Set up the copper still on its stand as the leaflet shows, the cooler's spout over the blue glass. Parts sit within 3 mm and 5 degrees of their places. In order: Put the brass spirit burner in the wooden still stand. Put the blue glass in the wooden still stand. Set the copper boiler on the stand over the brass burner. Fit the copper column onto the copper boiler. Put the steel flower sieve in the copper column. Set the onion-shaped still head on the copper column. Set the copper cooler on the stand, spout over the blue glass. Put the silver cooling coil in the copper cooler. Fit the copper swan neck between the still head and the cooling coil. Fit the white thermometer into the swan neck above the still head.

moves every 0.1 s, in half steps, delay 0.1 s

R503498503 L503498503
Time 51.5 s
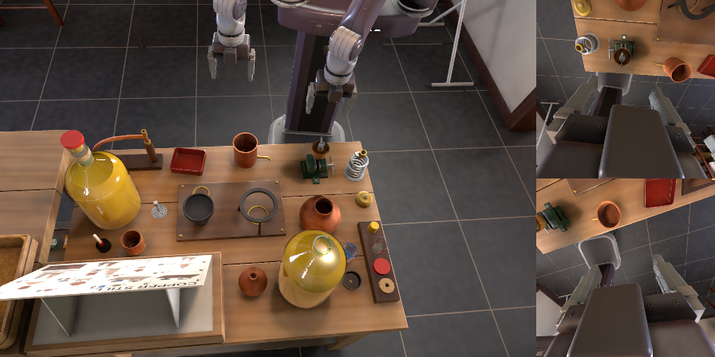C559 R483700457500600499400500503094e502581485 L551704431500600499400500503094e582597470

B501497501
B502489503
B504479505
B507468507
B509459509
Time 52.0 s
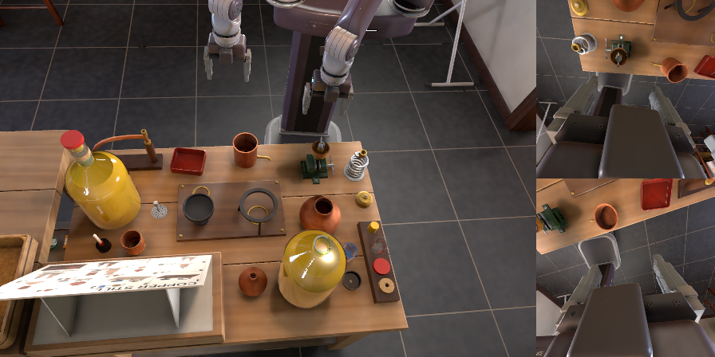C559 R477699454499600499400499502094e494581483 L545703430500600499400500502094e574597469

B511451511
L497500500 B512445513
B513441514
B513439514
R501498502 B513439514
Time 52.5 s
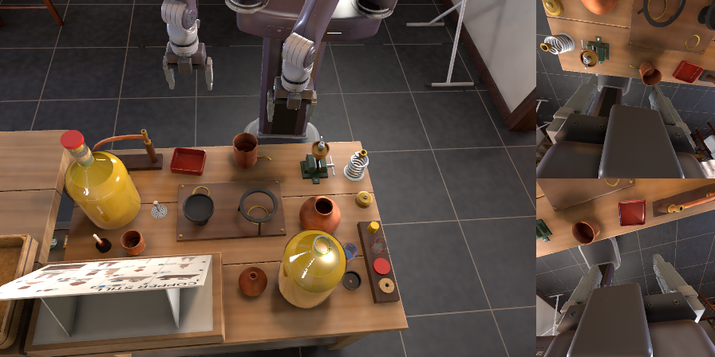C559 R452700445500600500400500497094e472581475 L521704423500600499400500498094e552597464

B513441514
B513444513
B511450511
B509457510
B507465508
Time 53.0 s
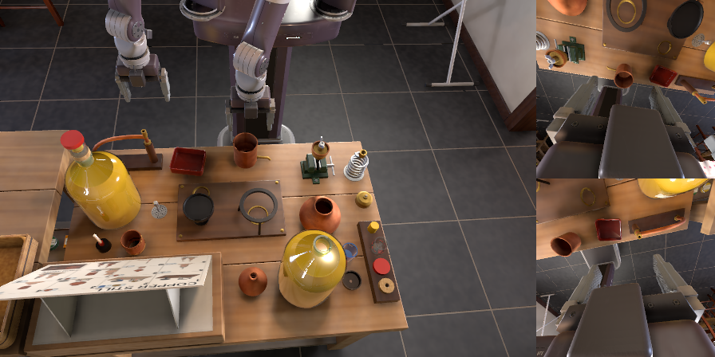C559 R425700432500600500400500493094e443581464 L495704414500600500400500493094e524597457

B506474506
B504485504
hold
hold
hold
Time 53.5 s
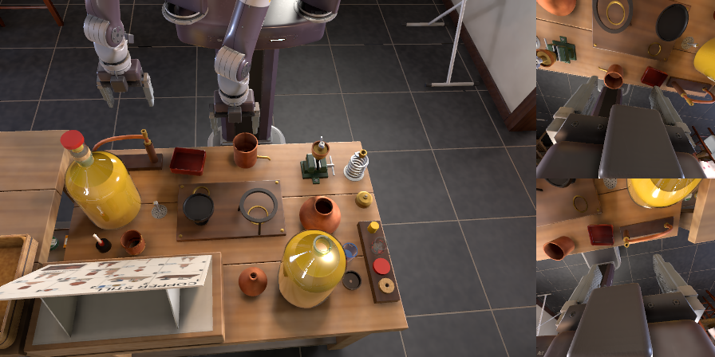C559 R417700428500600500400500491094e433581459 L488704411500600500400500491094e514597454

hold
hold
hold
hold
hold
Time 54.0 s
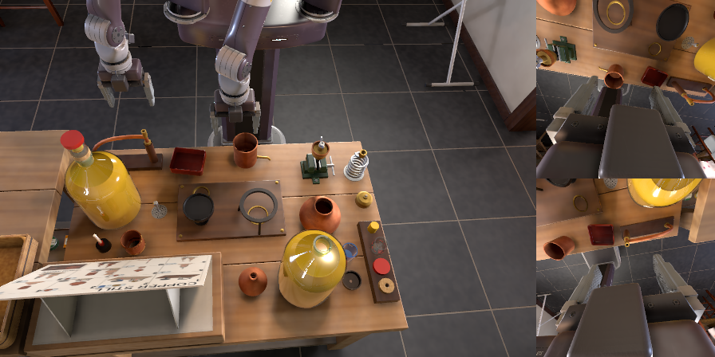C559 R417700428500600500400500491094e432581459 L488704412500600499400500491094e514597454

R502486506500508500500 L528498500498496501500
R498476507500518500500 L553500496497490500500
R498466507500524500500 L573500492497484500500
R496458508500528500500 L589500489497480500486
R495456509500532500500 L598500490497480500500
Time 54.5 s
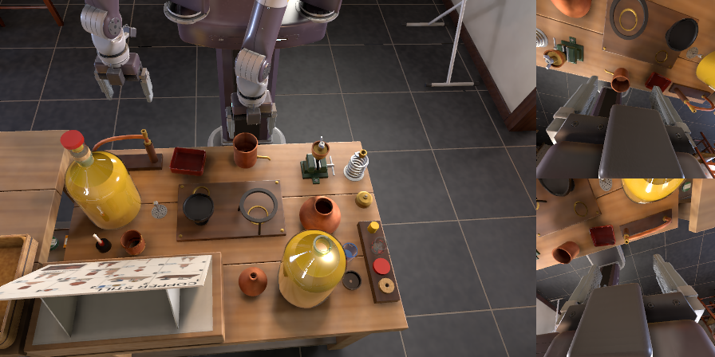C559 R417694429500600500400500505094e434578462 L501704410500600498402500482093e519595453

R495456509500532500500 L599502489496480498486
R498458510501532502500 L598502487496478498500
R498458510501532502500 L598502490496476498487
R496462508500528500500 L599500489496476498500
R496466508500524500500 L599500489496478498487
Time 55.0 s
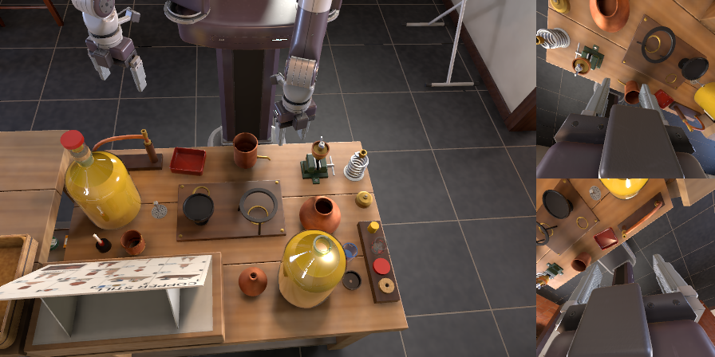C559 R415682432499600500407500536094e437573472 L528705407501600495408499462054e533593451

R498472507500520500500 L599500489496478495500
R498480504500514500500 L599502489496476495489
R498488504502508499500 L598502487497476497500
R500492503500504500500 L598502487497478497500
R501496502500502500500 L599502489496478495500
